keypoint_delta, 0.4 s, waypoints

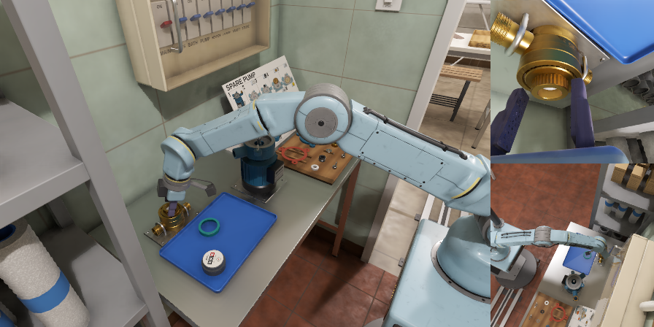R -214 550 550, -29 95 -10, 34 1 -94, 48. Camera 625, -2 59 81, 100 3 0

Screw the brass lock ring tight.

R495500532500501430562500491
